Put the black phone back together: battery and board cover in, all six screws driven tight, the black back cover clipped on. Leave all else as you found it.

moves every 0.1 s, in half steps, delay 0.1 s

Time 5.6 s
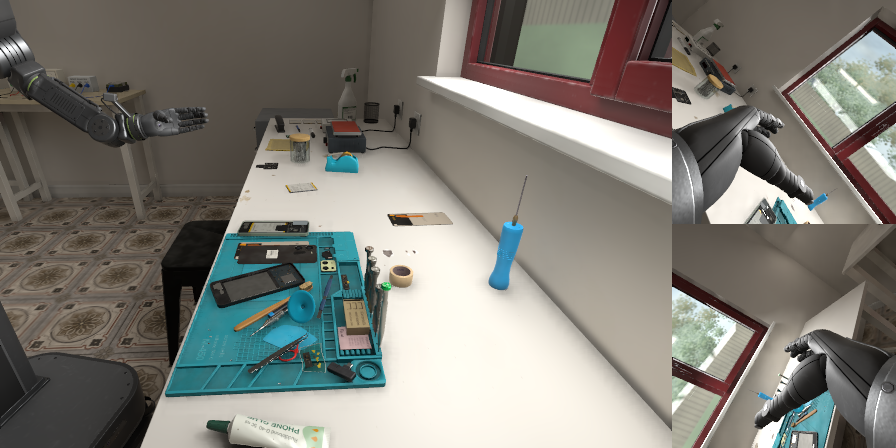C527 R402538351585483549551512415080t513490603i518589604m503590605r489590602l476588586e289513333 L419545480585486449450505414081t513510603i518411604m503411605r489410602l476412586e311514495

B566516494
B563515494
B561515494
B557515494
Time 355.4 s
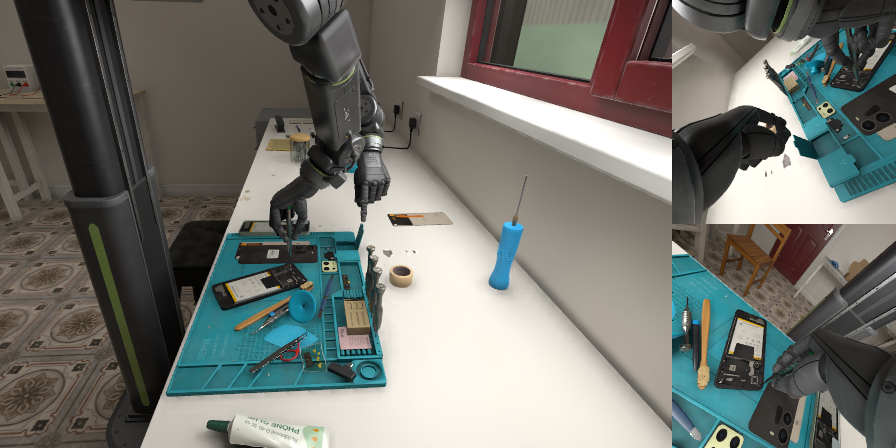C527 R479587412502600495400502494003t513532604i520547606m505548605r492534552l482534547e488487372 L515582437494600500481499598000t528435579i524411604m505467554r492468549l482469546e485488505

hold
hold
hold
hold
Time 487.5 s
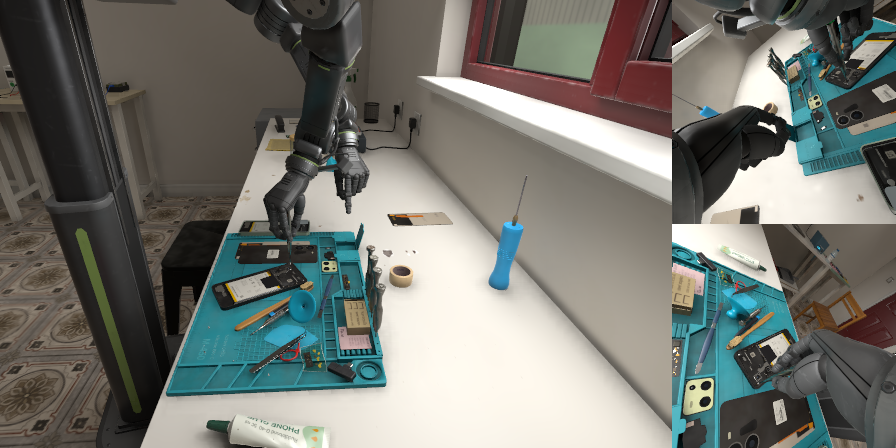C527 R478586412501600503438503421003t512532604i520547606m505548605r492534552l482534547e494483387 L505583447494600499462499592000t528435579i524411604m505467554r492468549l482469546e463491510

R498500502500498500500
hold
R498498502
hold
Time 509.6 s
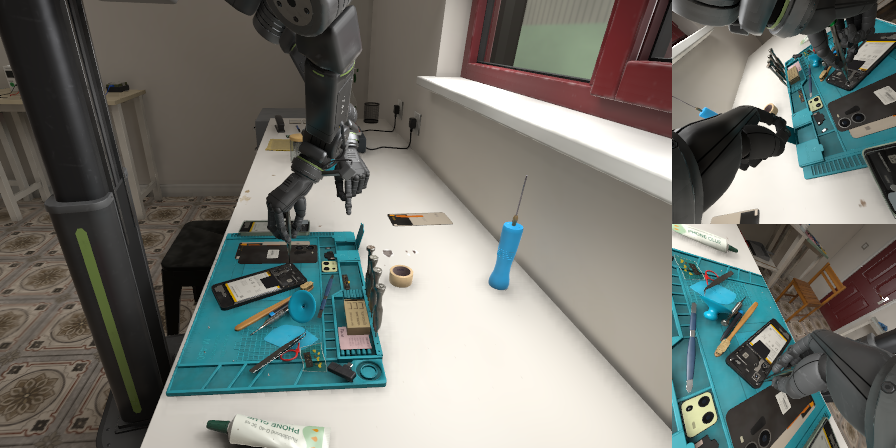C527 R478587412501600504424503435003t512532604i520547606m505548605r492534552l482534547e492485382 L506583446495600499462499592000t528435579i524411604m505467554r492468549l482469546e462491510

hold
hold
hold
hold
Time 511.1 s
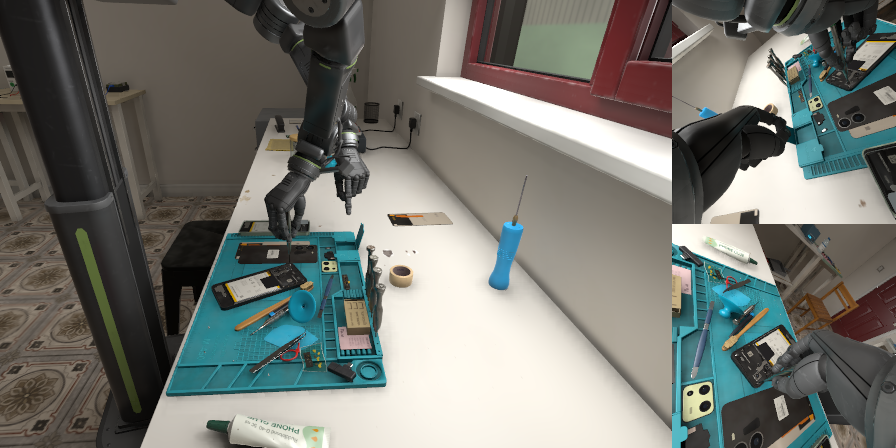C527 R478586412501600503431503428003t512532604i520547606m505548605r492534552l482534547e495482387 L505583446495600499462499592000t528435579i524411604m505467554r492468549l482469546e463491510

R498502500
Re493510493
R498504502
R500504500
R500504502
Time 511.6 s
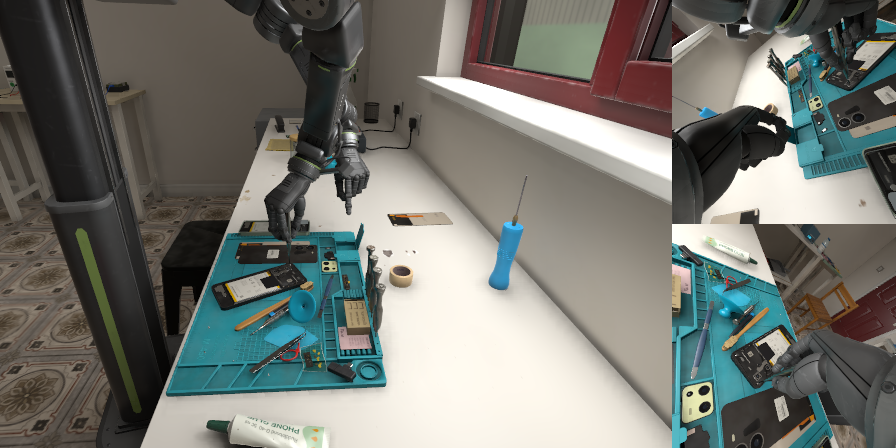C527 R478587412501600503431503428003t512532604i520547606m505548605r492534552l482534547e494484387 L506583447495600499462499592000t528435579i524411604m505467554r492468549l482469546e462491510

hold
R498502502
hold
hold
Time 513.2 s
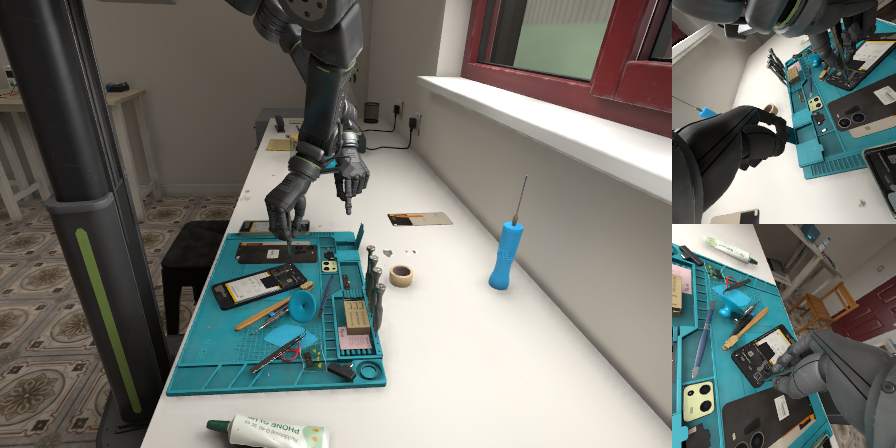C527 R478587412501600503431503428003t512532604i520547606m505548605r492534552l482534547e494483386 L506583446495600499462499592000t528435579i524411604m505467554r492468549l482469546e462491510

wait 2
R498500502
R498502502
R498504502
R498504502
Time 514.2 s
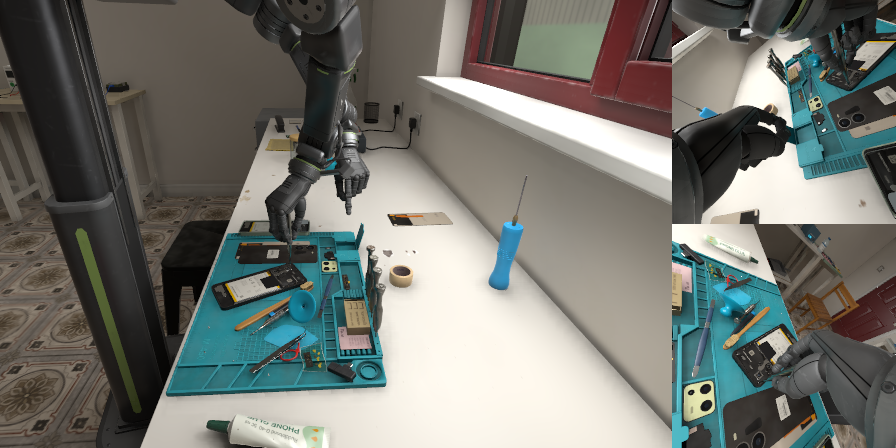C527 R479588412501600503431503428003t512532604i520547606m505548605r492534552l482534547e493484387 L506583446495600499462499592000t528435579i524411604m505467554r492468549l482469546e462491510

hold
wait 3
R498500502
R498500502500506500500
R498502500500516500500
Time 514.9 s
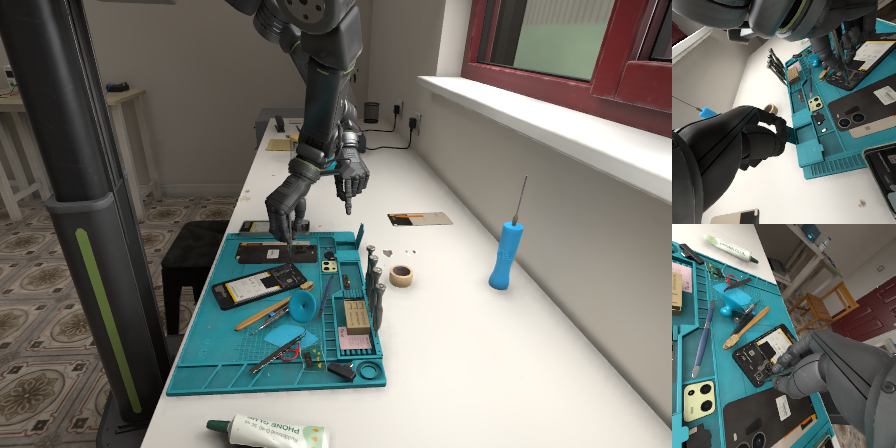C527 R478588412501600503430503428003t512532604i520547606m505548605r492534552l482534547e493484387 L505583447495600499462499592000t528435579i524411604m505467554r492468549l482469546e462491510

R498502500500530498500
R498500500500544498500
R498500500500558500500
R498500498500568500500
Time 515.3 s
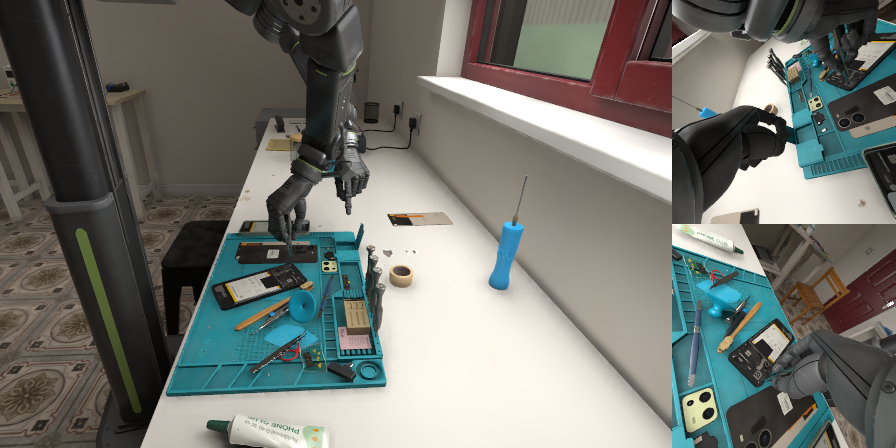C527 R478588412502600503417503444003t512532604i520547606m505548605r492534552l482534547e492485383 L505583447495600499462499592000t528435579i524411604m505467554r492468549l482469546e462491510

R498500498500574500500
R498500498500576500500
R498500500500578500500
R500500498500578500500e479500452
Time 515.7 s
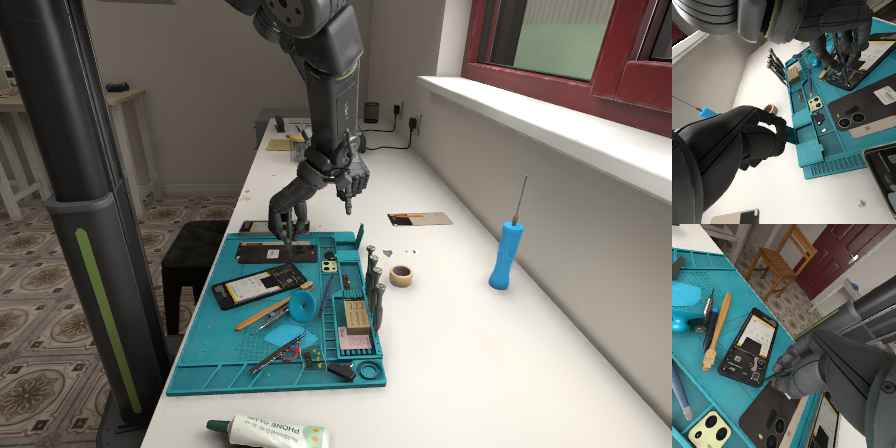C527 R479588412503600502402503482003t512532604i520546606m505548605r492534552l482534547e489485375 L506583446495600499462499592000t528435579i524411604m505467554r492468549l482469546e462491510

R500500498500576500500
R500500498500576500500
R498500500500576500500
R498500500500576498500e475496454
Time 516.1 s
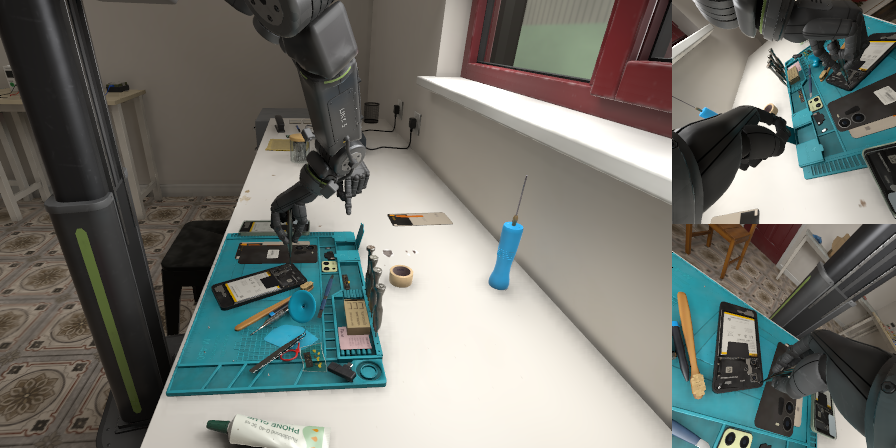C527 R479588412503600500403503525003t512532604i520546605m505548605r492534552l482534547e485485367 L506583446495600499462499592000t528435579i524411604m505467554r492468549l482469546e462491510

R496500499500576498500
R496500499500576500500
R496500499502578500500
R498500500502578500500
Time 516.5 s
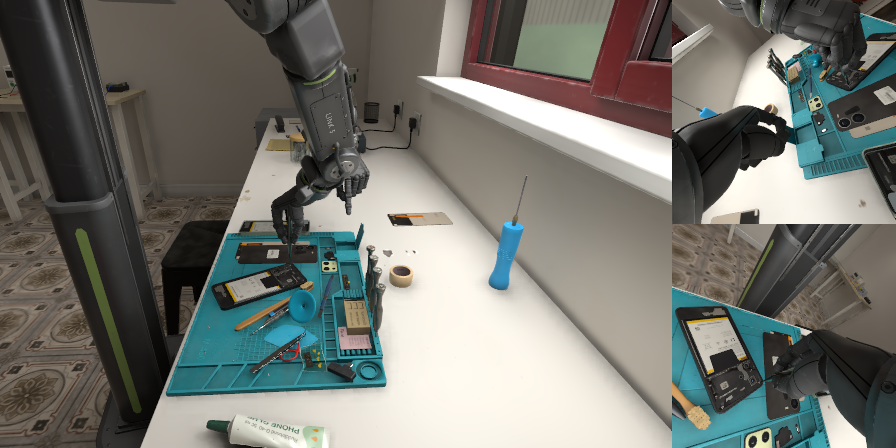C527 R479588411503600499422504562003t512532604i520546605m505548605r492534552l482534547e481484360 L505583446495600499462499592000t528435579i524411604m505467554r492468549l482469546e462491510

R496500499500580500500e472492459
R496500499500582500500
R496500499500580500500
R496500499500578498500
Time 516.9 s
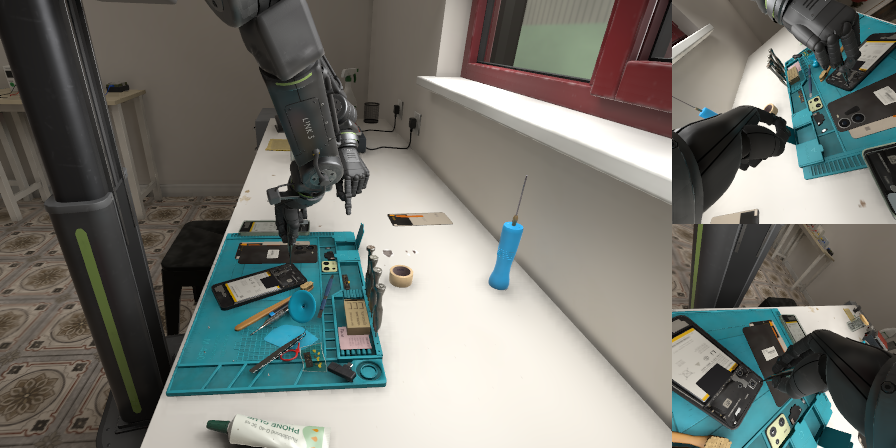C527 R479588411502600497456503590003t512532604i520546605m505548605r492534552l482534547e476483353 L505583446495600499462499592000t528435579i524411604m505467554r492468549l482469546e462491510

R496500499500570498500
R496500501500560498500
R496498501502550500500
R497498504500542500500 L498498502
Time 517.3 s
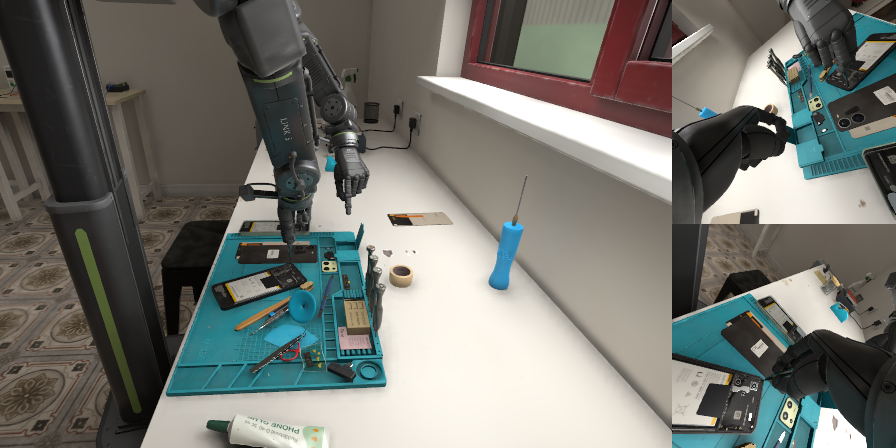C527 R478588411502600496490504599003t512532604i520546605m505548605r492534552l482534547e475481351 L505583446495600499462499592000t528435579i524411604m505467554r492468549l482469546e462491510

R495500503500538500500e517490511
R498500502500534498500
R496500499500534500500
R496500499500534500500
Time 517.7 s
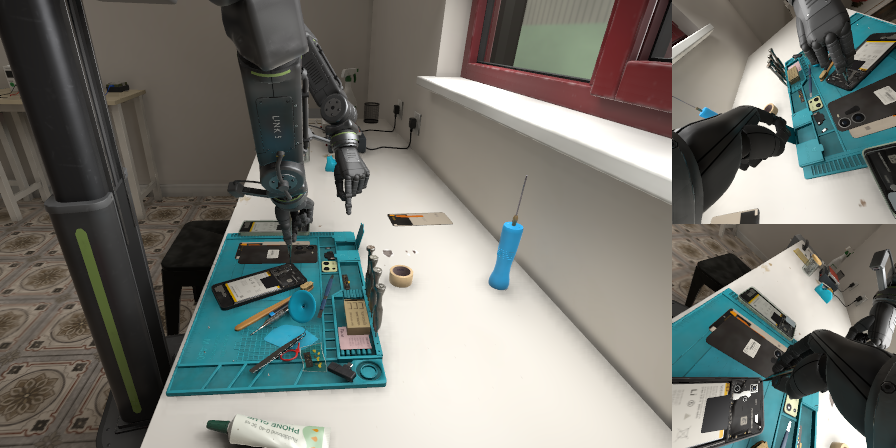C527 R478588411501600497511503599003t512532604i520546605m505548605r492534552l482534547e477479352 L506583447495600499462499592000t528435579i524411604m505467554r492468549l482469546e462491510

R496500501500536500500
R496500501500536500500
R498500502498538500500
R496500501498538500500
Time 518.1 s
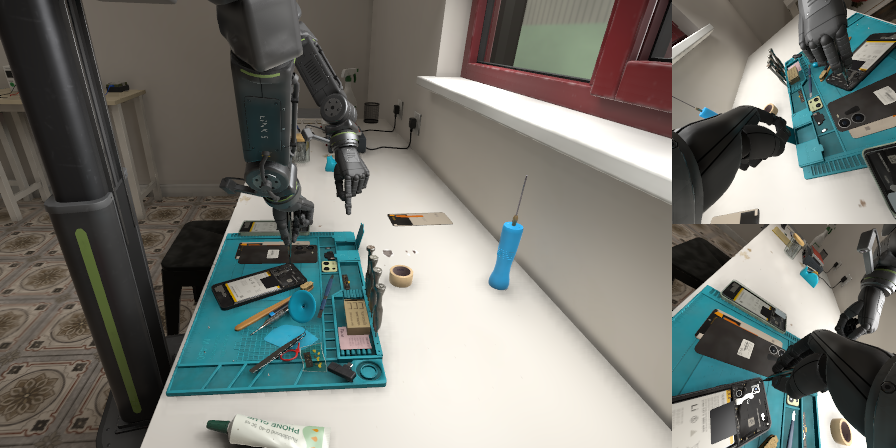C527 R478588411500600496531503595003t512532604i520546605m505548605r492534552l482534547e477480352 L505583446495600499462499592000t528435579i524411604m505467554r492468549l482469546e462491510

R496500501500540500500
R496500501500542498500e483516493
R498500502500544498500
R496500501500546500500
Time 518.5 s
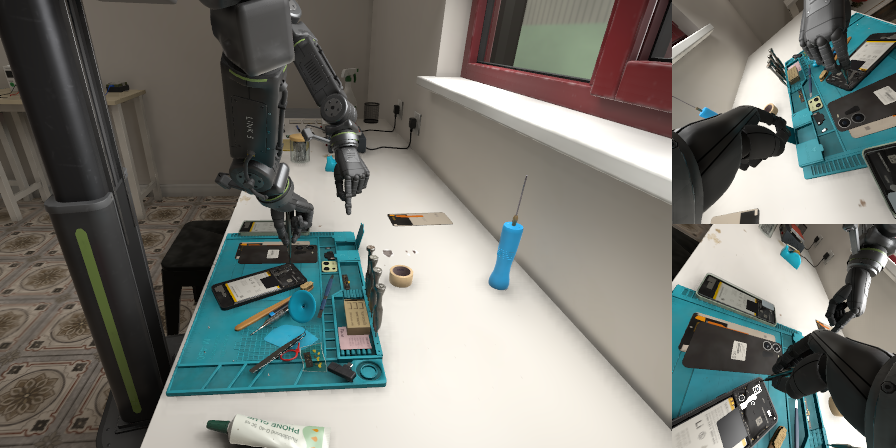C527 R478588411499600496552503586003t512532604i520546605m505548605r492534552l482534547e475481352 L505583447495600499462499592000t528435579i524411604m505467554r492468549l482469546e462491510

R496500501500548500500
R498500502500548500500
R497500504500548500500
R497500504500548500500
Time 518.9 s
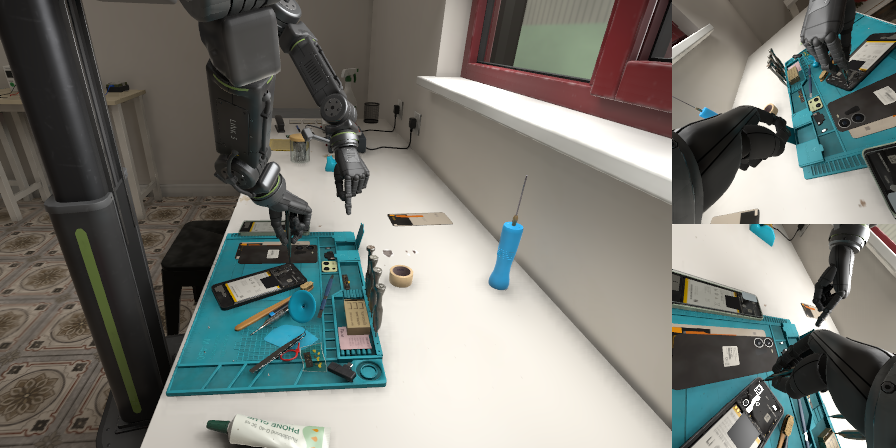C527 R478588411498600497572504569003t512532604i520546605m505548605r492534552l482534547e473484351 L505583447495600499462499592000t528435579i524411604m505467554r492468549l482469546e462491510

R498500502500542500500
R496500501498532500500
R498500502498520498500
hold
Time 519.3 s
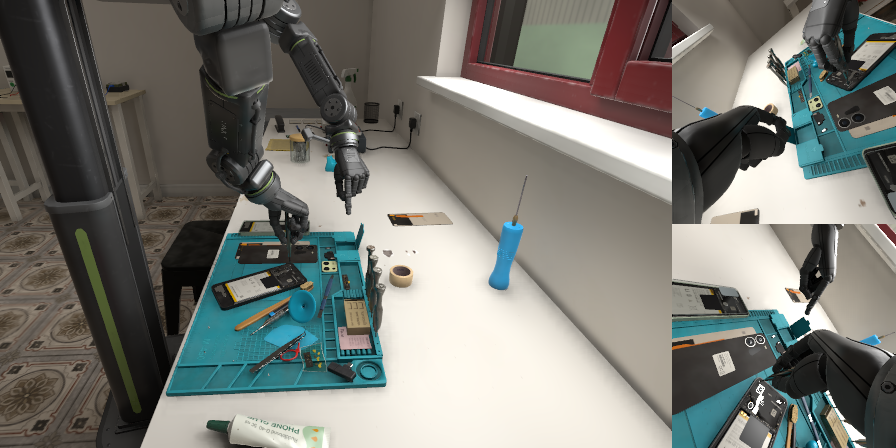C527 R477588411497600497585504553003t512532604i520546605m505548605r492534552l482534547e472487352 L505583447495600499462499592000t528435579i524411604m505467554r492468549l482469546e462491510

hold
hold
hold
R498496502
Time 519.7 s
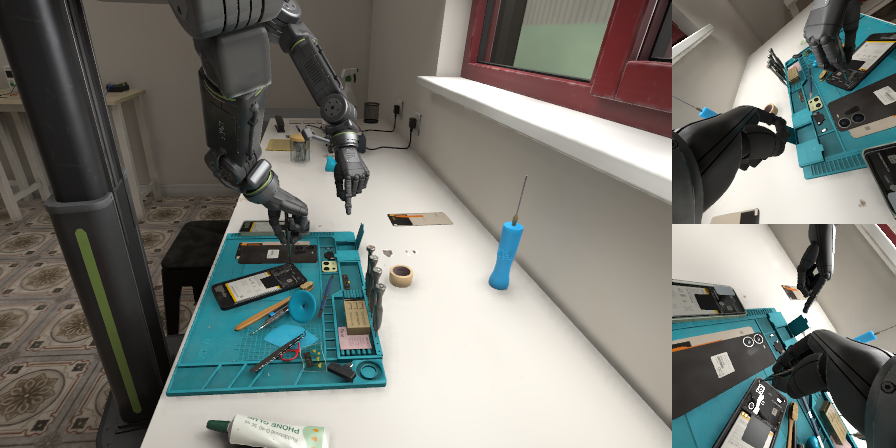C527 R477588411498600497586503552003t512532604i520546605m505548605r492534552l482534547e472487352 L505583447495600499462499592000t528435579i524411604m505467554r492468549l482469546e462491510

R498492502
R498488502
R498488502500496500500
R496490499500482500500
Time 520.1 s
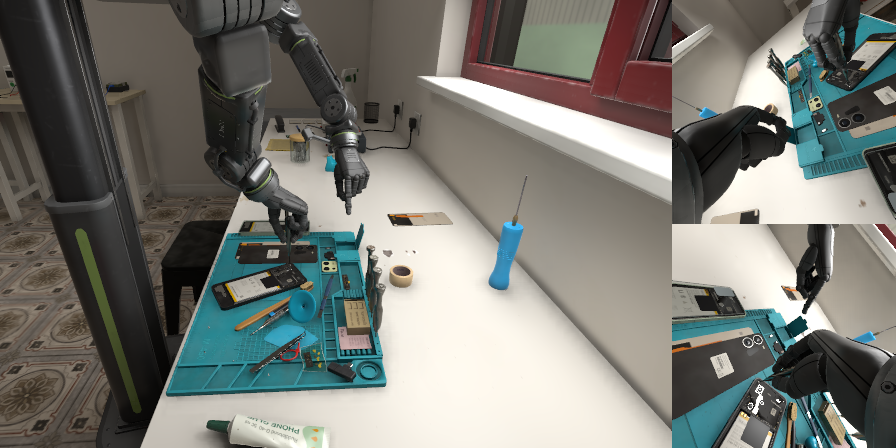C527 R477587411498600497585503552003t512532604i520547606m505548605r492534552l482534547e472486352 L506583446495600499462499592000t528435579i524411604m505467554r492468549l482469546e462491510

R496494499500464500500
R496498499500448500500
R498498500500436500500
R498498500500426500500
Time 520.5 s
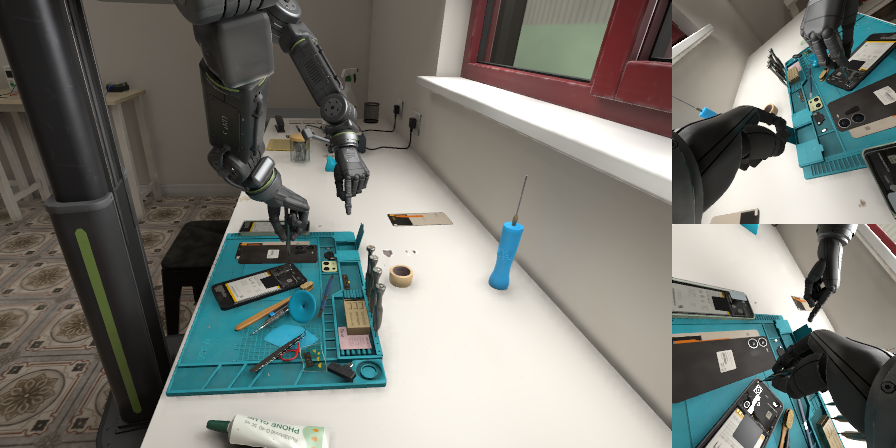C527 R477586411499600496571503571003t512532604i520547606m505548605r492534552l482534547e473483351 L505583447495600499462499592000t528435579i524411604m505467554r492468549l482469546e462491510

R500498500500418500500
R500500500500406500500
R500500500500396500500
R500498500500384502500
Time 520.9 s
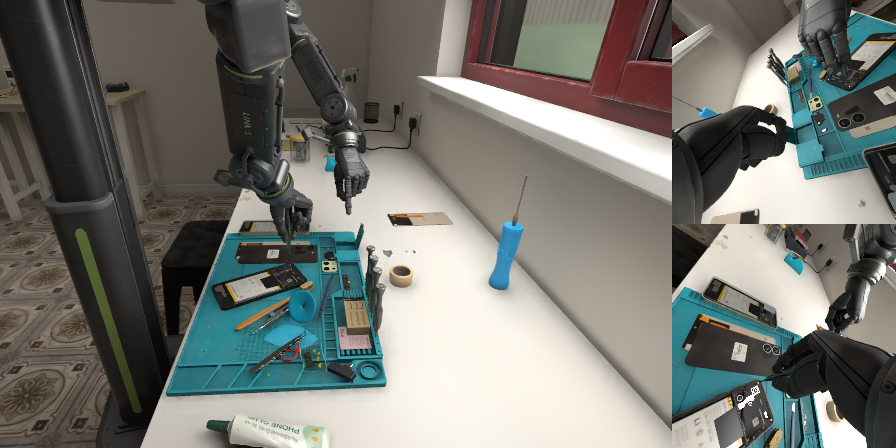C527 R478586411501600497528503596003t512532604i520547606m505548605r492534552l482534547e476479351 L505583446495600499462499592000t528435579i524411604m505467554r492468549l482469546e462491510

R500498498500374502500
R500498498498366502500e513514522
R500500498498360500500
R502498502500356500500e547514564
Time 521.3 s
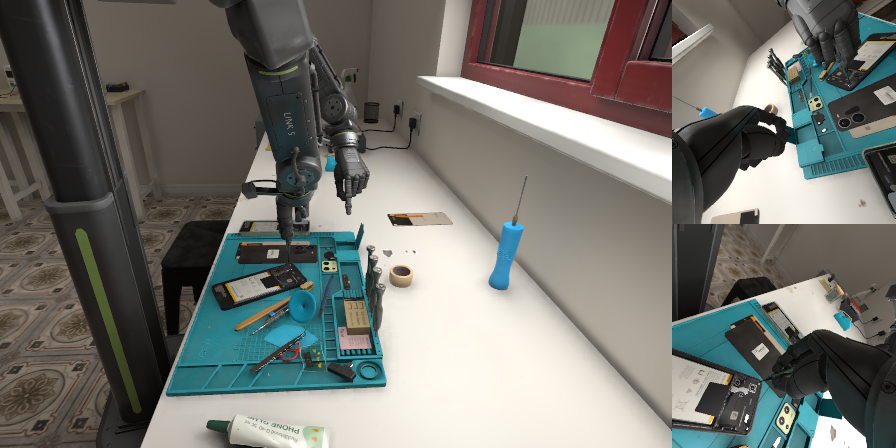C527 R478586411503600497458504591003t512532604i520547606m505548605r492534552l482534547e478480353 L505583446495600499462499592000t528435579i524411604m505467554r492468549l482469546e462491510

R501498504500356500500
R501498504500358500500
R501498504498362500500e552508593
R499498506498370500500
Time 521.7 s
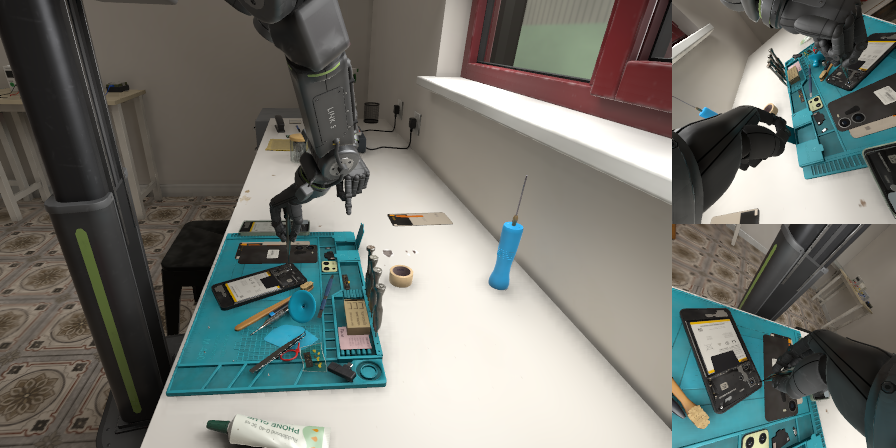C527 R478587411504600501406504534003t512532604i520547606m505548605r492534552l482534547e486482365 L506583447495600499462499592000t528435579i524411604m505467554r492468549l482469546e463491510

R499498506498378500500e534510582
R499498506498390500500
R497498506498400500500
R497500506500412500500
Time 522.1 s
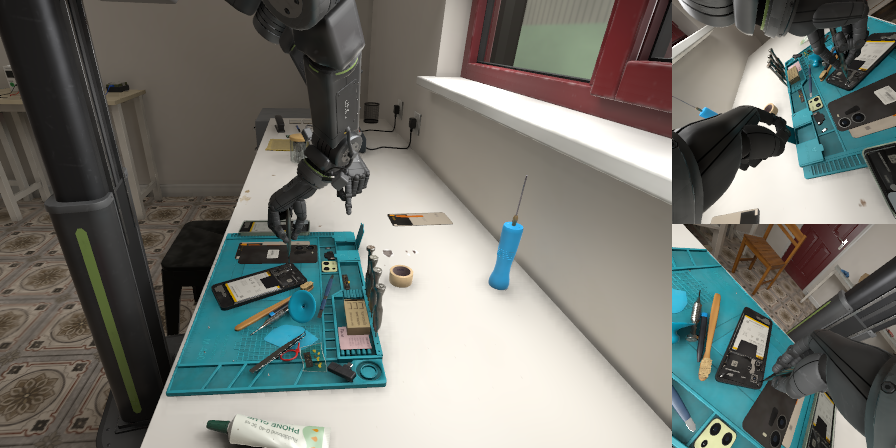C527 R478586411503600503405504470003t512532604i520547606m505548605r492534552l482534547e491483376 L506583447495600499462499592000t528435579i524411604m505467554r492468549l482469546e462491510

R497500506500422500500
R497500506500432500500
R495498503498440500500
R495498503498458500500
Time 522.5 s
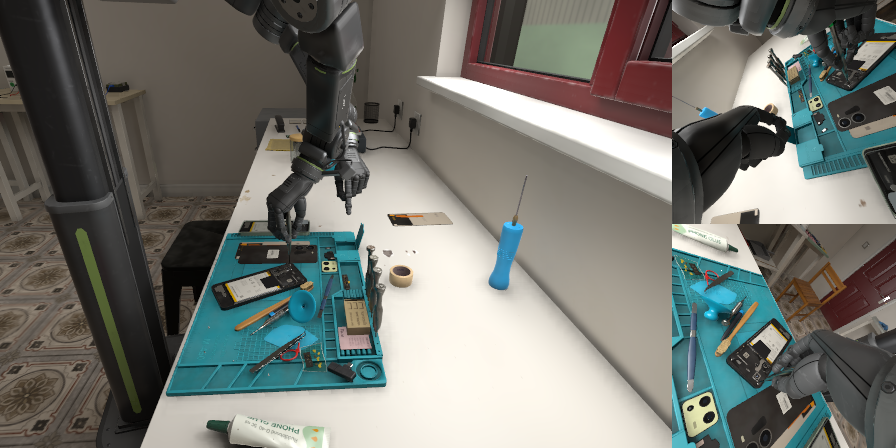C527 R478587412502600504424504435003t512532604i520547606m505548605r492534552l482534547e493484383 L506583447495600499462499592000t528435579i524411604m505467554r492468549l482469546e462491510

hold
hold
hold
hold
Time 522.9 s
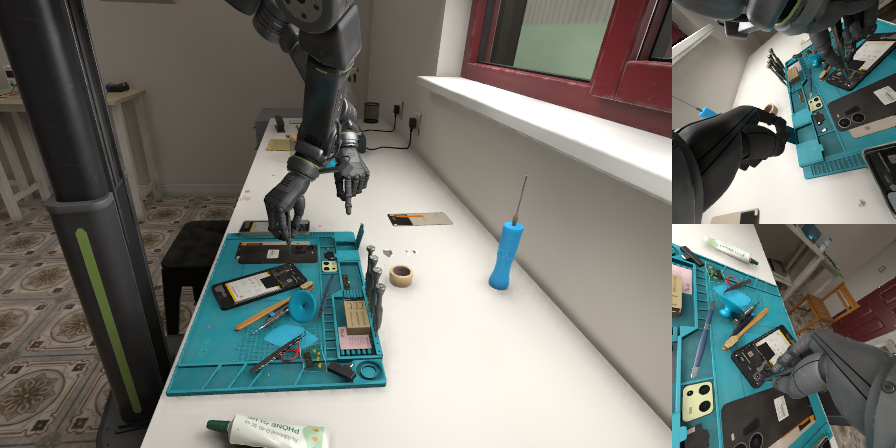C527 R478587412501600503431503427003t512532604i520547606m505548605r492534552l482534547e493484385 L506583446495600499462499592000t528435579i524411604m505467554r492468549l482469546e462491510

hold
hold
Re507494509
Re511488518
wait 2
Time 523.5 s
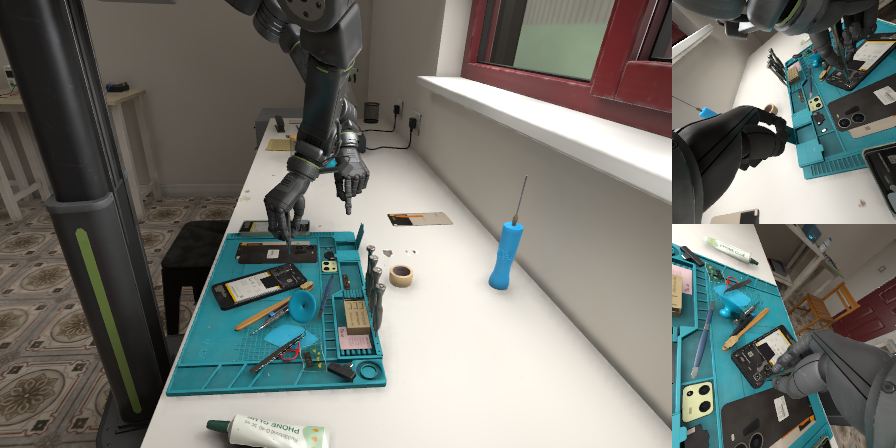C527 R478587412501600503431503427003t512532604i520547606m505548605r492534552l482534547e494483387 L505583446495600499462499592000t528435579i524411604m505467554r492468549l482469546e462491510

hold
hold
R498500502
R499502504
R499504504e493512495
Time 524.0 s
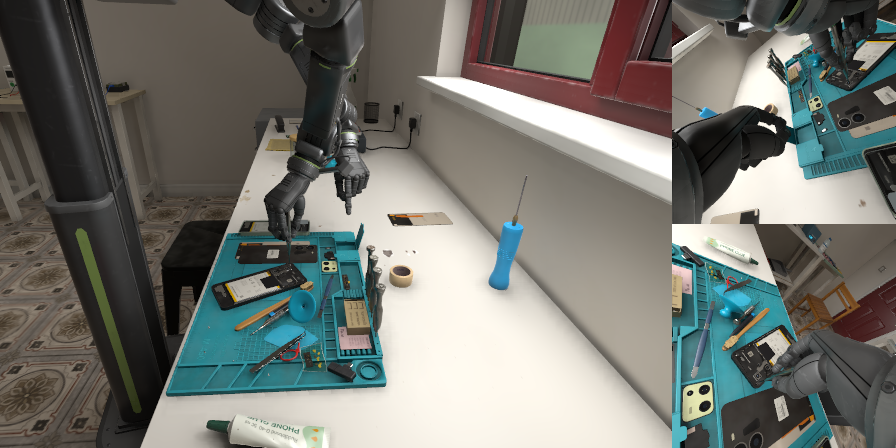C527 R478587412501600503431503428003t512532604i520547606m505548605r492534552l482534547e494482388 L506583446495600499462499592000t528435579i524411604m505467554r492468549l482469546e463491510

R499504504e489514490
R498504502
R498504500
hold
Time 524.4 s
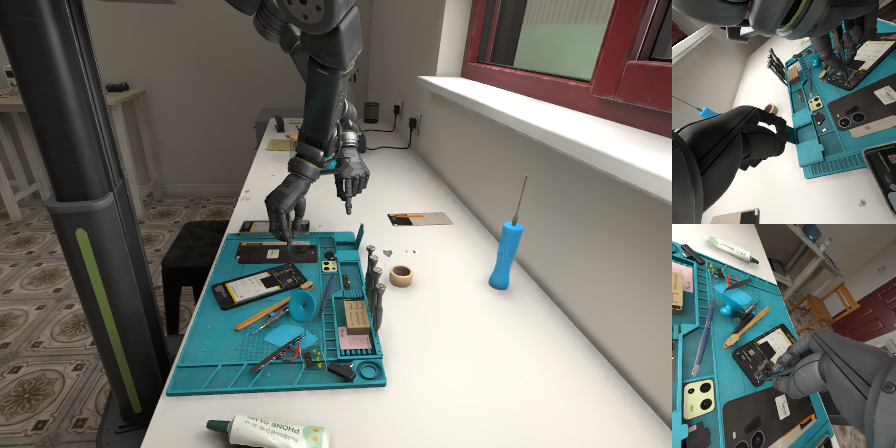C527 R478588413501600503431503428003t512532604i520547606m505548605r492534552l482534547e493484387 L506583447495600499462499592000t528435579i524411604m505467554r492468549l482469546e462491510

hold
hold
hold
hold
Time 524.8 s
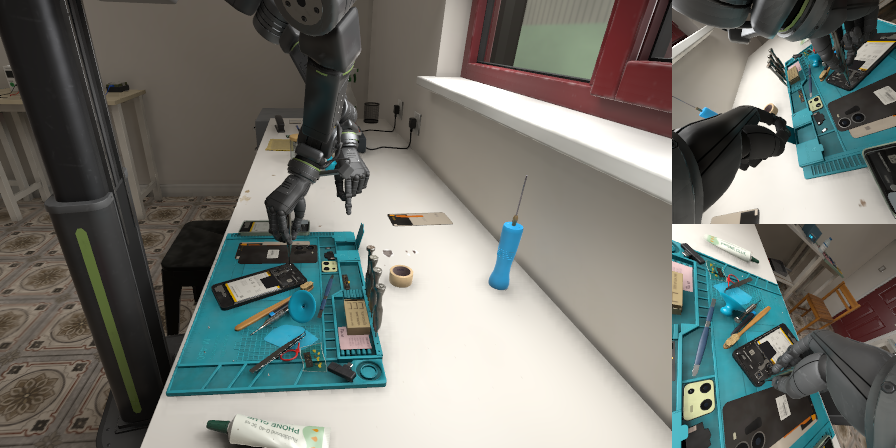C527 R478588412501600503431503428003t512532604i520547606m505548605r492534552l482534547e493485387 L506583447495600499462499592000t528435579i524411604m505467554r492468549l482469546e462491510

hold
hold
R498496502
R498494502
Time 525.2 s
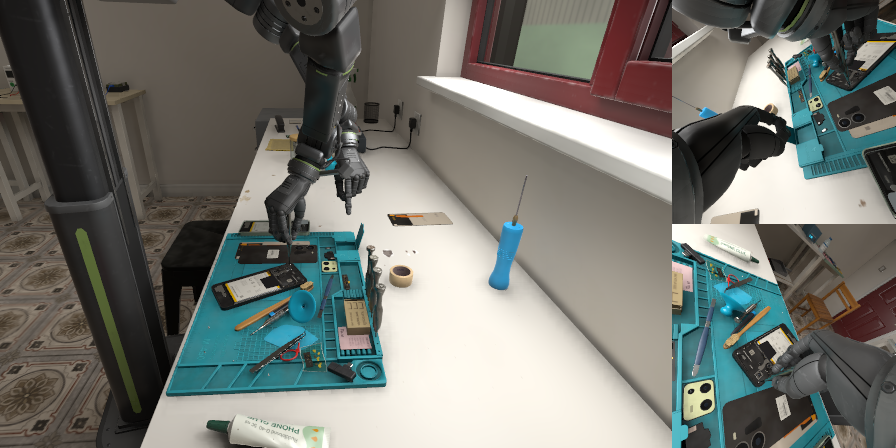C527 R478588412501600503431503428003t512532604i520547606m505548605r492534552l482534547e493485387 L506583447495600499462499592000t528435579i524411604m505467554r492468549l482469546e462491510

R500492502
R502492500
hold
hold
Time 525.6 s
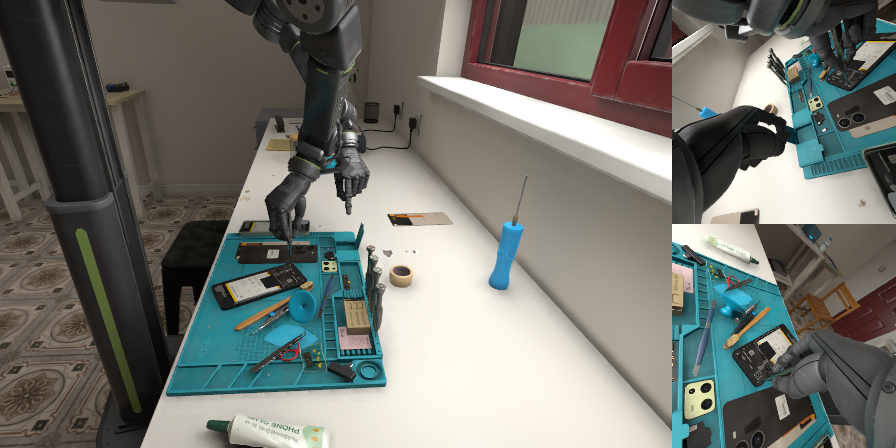C527 R479587412501600503431503428003t512532604i520547606m505548605r492534552l482534547e493484386 L506583447495600499462499592000t528435579i524411604m505467554r492468549l482469546e462491510

hold
hold
hold
hold
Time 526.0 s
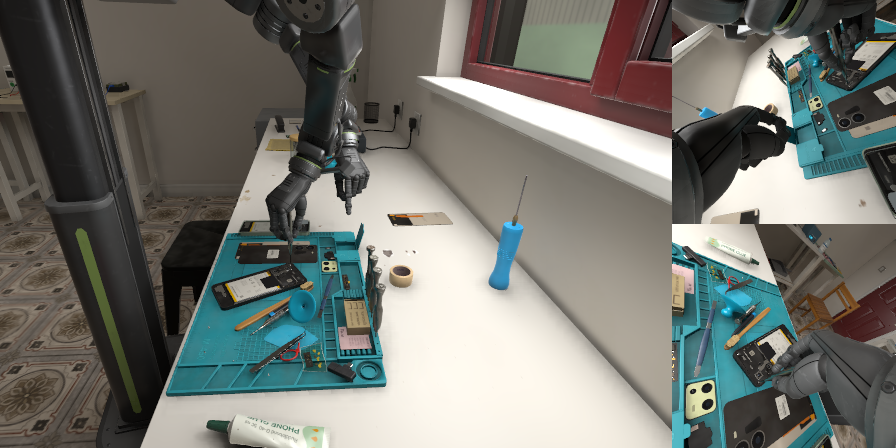C527 R479587412501600503431503428003t512532604i520547606m505548605r492534552l482534547e493484386 L506583447495600499462499592000t528435579i524411604m505467554r492468549l482469546e462491510

hold
R496500501
hold
R496502501
hold
R498504502
R498504502
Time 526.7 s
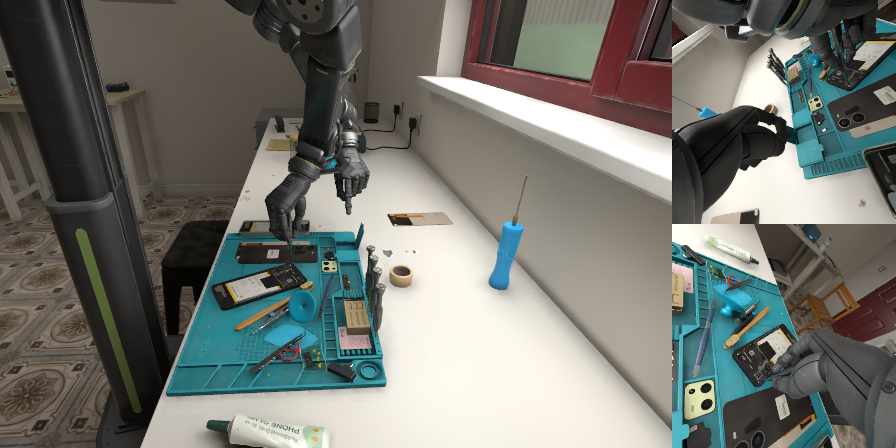C527 R479587412501600503431503428003t512532604i520547606m505548605r492534552l482534547e493484386 L506583447495600499462499592000t528435579i524411604m505467554r492468549l482469546e462491510

hold
hold
hold
hold
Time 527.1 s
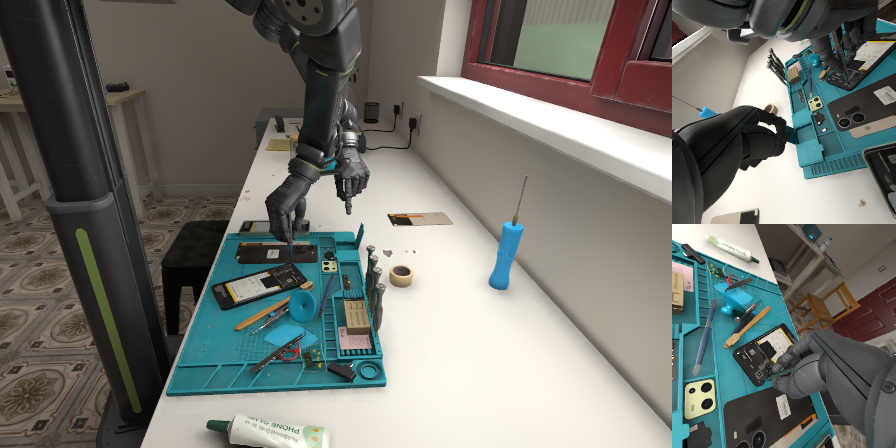C527 R479588413501600503431503428003t512532604i520547606m505548605r492534552l482534547e493485387 L506583447495600499462499592000t528435579i524411604m505467554r492468549l482469546e462491510

hold
hold
hold
R498496500
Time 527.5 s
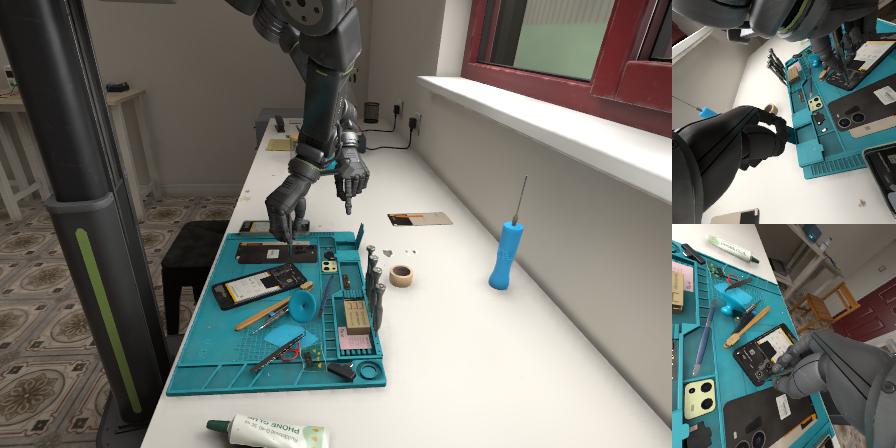C527 R479588413501600503431503428003t512532604i520547606m505548605r492534552l482534547e493485387 L506583447495600499462499592000t528435579i524411604m505467554r492468549l482469546e462491510

R498494500
R498492500
hold
hold
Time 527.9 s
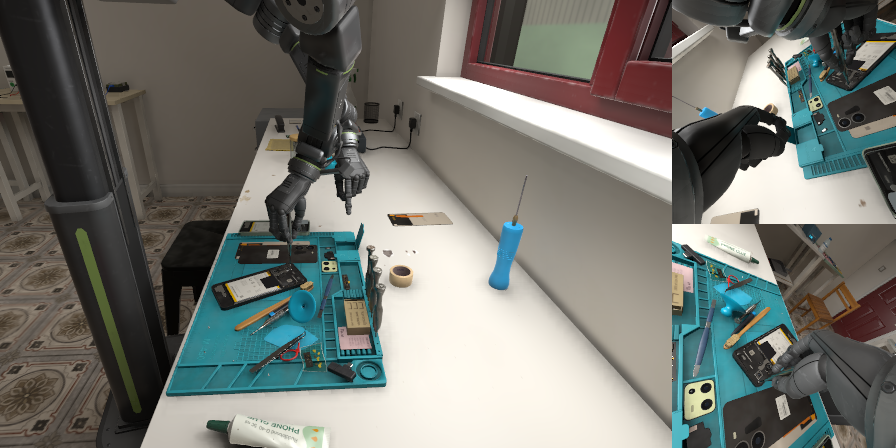C527 R479587412501600503431503428003t512532604i520547606m505548605r492534552l482534547e493484386 L506583447495600499462499592000t528435579i524411604m505467554r492468549l482469546e462491510

hold
hold
hold
hold
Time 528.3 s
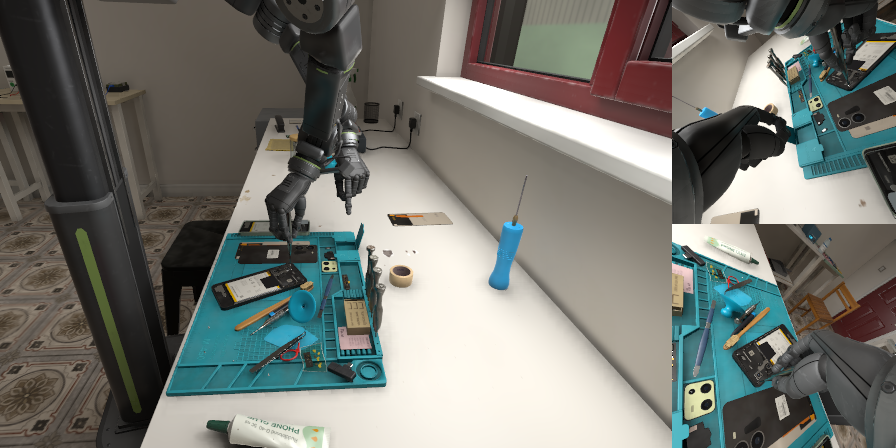C527 R479587412501600503431503428003t512532604i520547606m505548605r492534552l482534547e493484386 L506583447495600499462499592000t528435579i524411604m505467554r492468549l482469546e462491510

hold
hold
hold
hold
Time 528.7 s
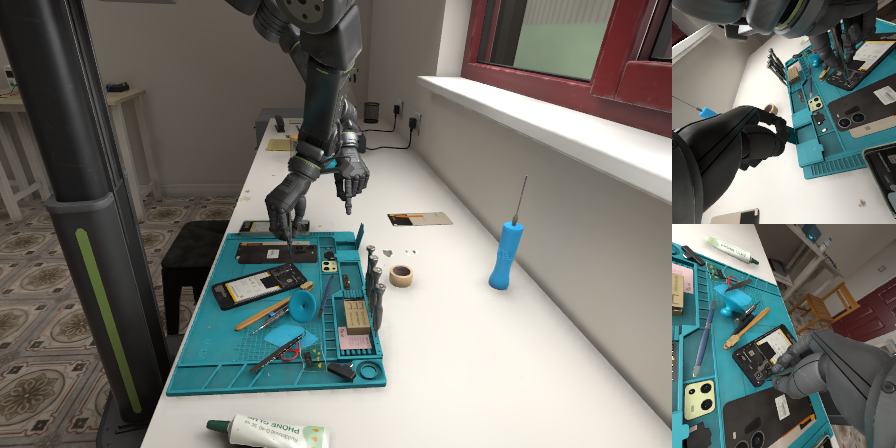C527 R479587412501600503431503428003t512532604i520547606m505548605r492534552l482534547e493484386 L506583447495600499462499592000t528435579i524411604m505467554r492468549l482469546e462491510

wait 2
R498502500
hold
R498504500
R498502502
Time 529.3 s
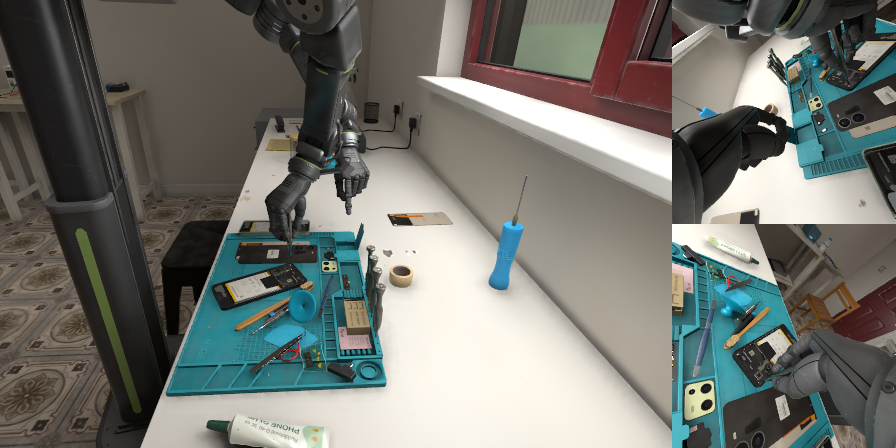C527 R479587412501600503431503428003t512532604i520547606m505548605r492534552l482534547e493484386 L506583447495600499462499592000t528435579i524411604m505467554r492468549l482469546e462491510

hold
hold
hold
hold
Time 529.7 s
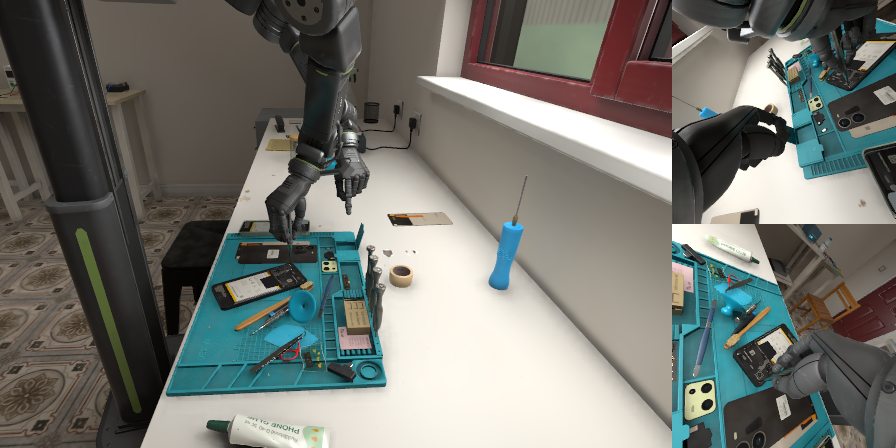C527 R479588412501600503431503428003t512532604i520547606m505548605r492534552l482534547e493484386 L506583447495600499462499592000t528435579i524411604m505467554r492468549l482469546e462491510

hold
hold
R498496500
R498494502
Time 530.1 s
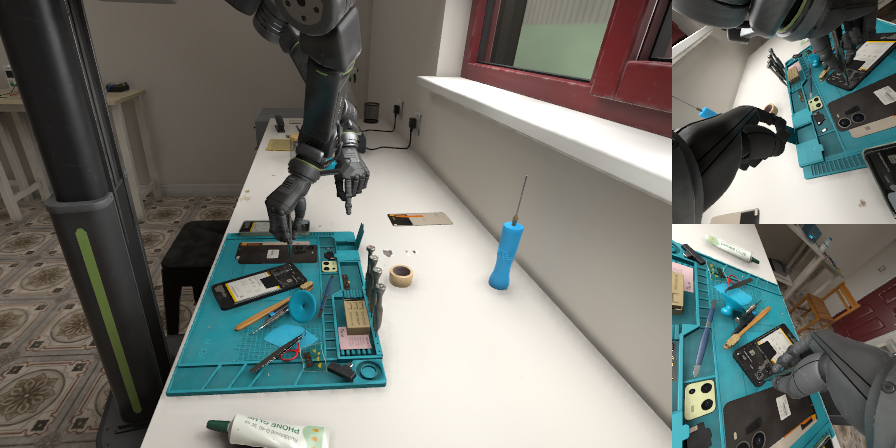C527 R479588412501600503431503428003t512532604i520547606m505548605r492534552l482534547e493484386 L506583447495600499462499592000t528435579i524411604m505467554r492468549l482469546e462491510

R498492502
hold
R498494502
hold
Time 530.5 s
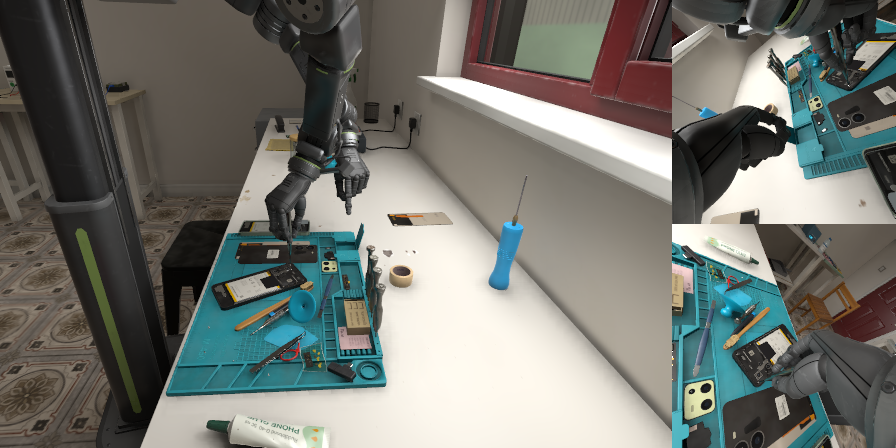C527 R479587412501600503431503428003t512532604i520547606m505548605r492534552l482534547e493484386 L506583447495600499462499592000t528435579i524411604m505467554r492468549l482469546e462491510

hold
hold
hold
hold
